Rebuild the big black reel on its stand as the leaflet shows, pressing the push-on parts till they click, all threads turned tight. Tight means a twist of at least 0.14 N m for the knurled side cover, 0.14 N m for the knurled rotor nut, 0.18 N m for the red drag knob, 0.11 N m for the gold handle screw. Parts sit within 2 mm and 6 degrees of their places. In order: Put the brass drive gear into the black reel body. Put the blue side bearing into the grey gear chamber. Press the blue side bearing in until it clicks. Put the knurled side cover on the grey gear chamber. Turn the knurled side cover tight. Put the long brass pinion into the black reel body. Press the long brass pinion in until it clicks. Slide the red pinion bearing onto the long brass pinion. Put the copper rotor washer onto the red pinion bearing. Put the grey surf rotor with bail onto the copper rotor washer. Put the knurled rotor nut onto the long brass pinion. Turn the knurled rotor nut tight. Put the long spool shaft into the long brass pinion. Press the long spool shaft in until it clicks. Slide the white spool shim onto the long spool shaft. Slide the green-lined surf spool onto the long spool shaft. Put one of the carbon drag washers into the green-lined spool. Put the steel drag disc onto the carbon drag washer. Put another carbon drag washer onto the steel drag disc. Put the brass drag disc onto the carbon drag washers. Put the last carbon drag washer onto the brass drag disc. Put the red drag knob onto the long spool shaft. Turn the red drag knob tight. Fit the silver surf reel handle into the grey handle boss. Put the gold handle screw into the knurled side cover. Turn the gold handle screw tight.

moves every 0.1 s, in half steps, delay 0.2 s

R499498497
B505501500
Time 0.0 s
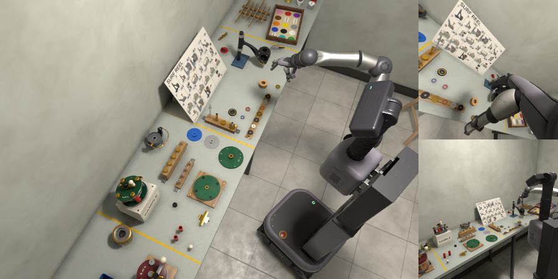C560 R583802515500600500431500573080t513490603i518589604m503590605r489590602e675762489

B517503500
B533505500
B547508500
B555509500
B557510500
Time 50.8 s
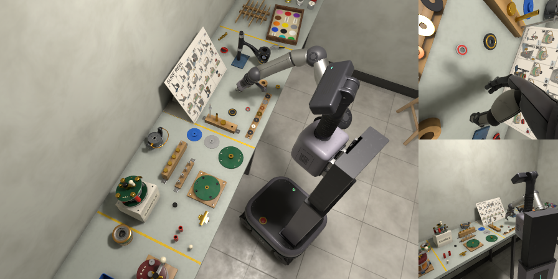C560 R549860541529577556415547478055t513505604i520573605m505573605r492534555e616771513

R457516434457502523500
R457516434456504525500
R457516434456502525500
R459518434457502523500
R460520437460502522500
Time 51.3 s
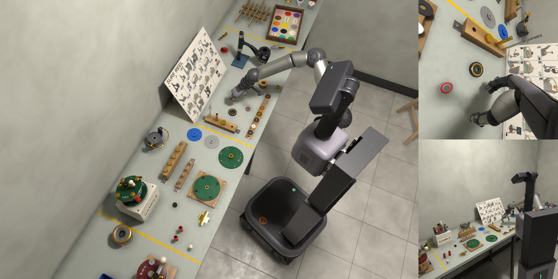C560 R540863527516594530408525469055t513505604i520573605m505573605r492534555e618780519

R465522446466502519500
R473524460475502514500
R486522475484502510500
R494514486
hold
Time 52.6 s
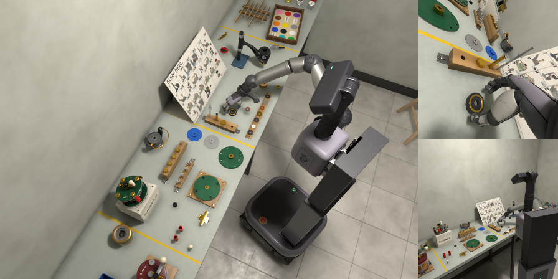C560 R531870513500600500406500467055t513505604i520573605m505573605r492534555e619793523

R501532498
R499522497
hold
hold
hold
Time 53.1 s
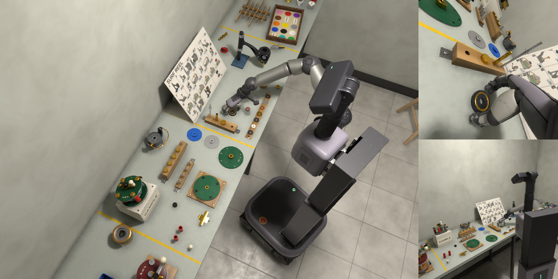C560 R531875513500600500406500467055t513505604i520573605m505573605r492534555e618796523

Rt500506500i500494500m500495500
hold
Ri500494500
Rt500505500i500495500m500495500
Rt500505500i500495500m500495500
Ri500495500
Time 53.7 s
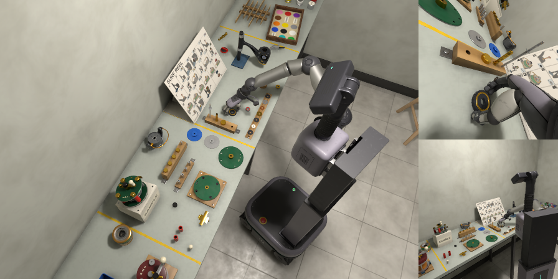C560 R531876513500600500406500467046t513509604i520568605m505569605r492534555e618796523

Rt500499500i500501500m500495500
Rt500501500i500499500m501500500
Rt500509499i500496499m500497499r500500499
Rt501518498i499492499m500494499r500500497
Rt501522496i499490499m500491498
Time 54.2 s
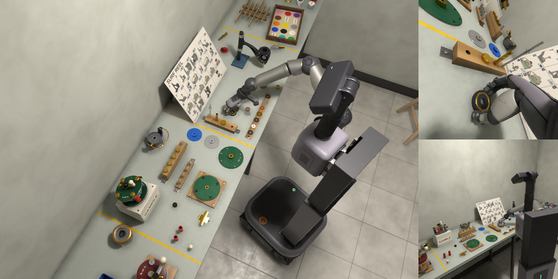C560 R531875513500600500406500467042t513510605i520565605m505565605r492534555e618796523

Ri499491499
Rt502521495i499489498m500490497r500500498
Rt502521496r500500498
Rr500500498
Rr500500498
hold
Rr500501498
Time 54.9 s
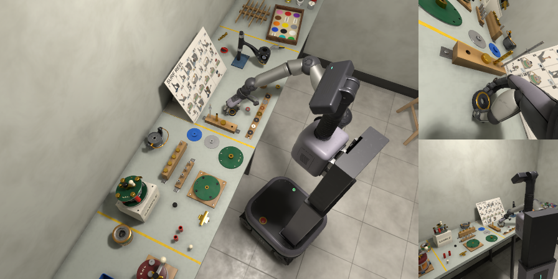C560 R531875513500600500406500467038t513513604i520563605m506564605r492534550e618796523

R501498498
R501484498
R502470501503498499500r500501498
R509458513509496491500
R518458527517492484500
R527464540526488475500e498460490
R531470549531486471500
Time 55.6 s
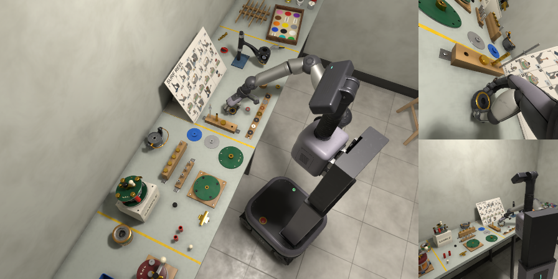C560 R532872513501600501406501466038t513513604i520563605m506564605r492535547e618794523

R535474556534486468500
R536476557535486466500
R536478557537486467500
R536478557537486467500
R537480555535486466500
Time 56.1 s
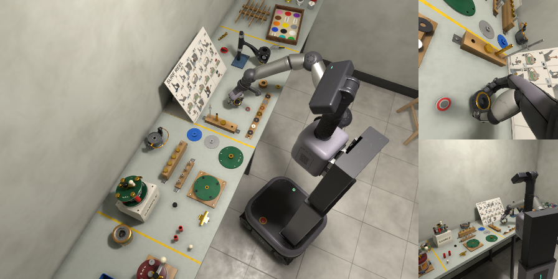C560 R538866524519596522412526461038t513513604i520563605m506564605r492536547e616786520

R539480556535486466500
R539480556535486466500
R538480557537486467500e481482484
R538480557535486466500
R538480557535486466500
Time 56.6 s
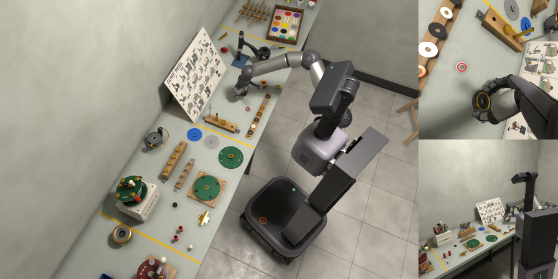C560 R547862537536581547425555463038t513513604i520563605m506564605r492536547e612780516

R539480556535486466500
R539480556537486467500
R539480556536486469500
R538482557534486468500t503521496m499490498r500501500
R540482558535486466500e484496487
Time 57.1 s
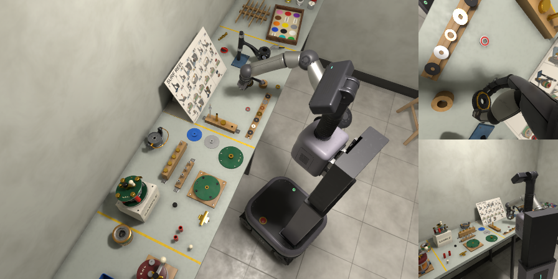C560 R555858549546557568444578473038t513513604i520563605m506564605r492536547e608777513

R540482558535486466500e485500490
R541482557535484466500
R541482557535484466500
R541482557534486468500
R539484556532488472500
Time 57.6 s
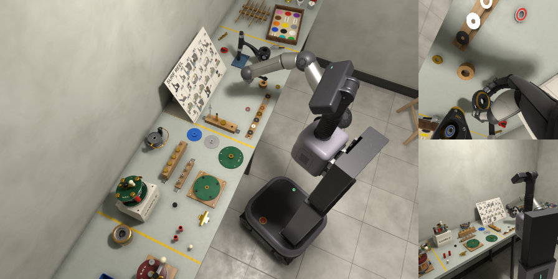C560 R563854562548528583465593489038t514513605i520563605m505564605r492536547e605776511

R534488549524490479500
R527492540516494486500
R517494524508496493500
hold
hold
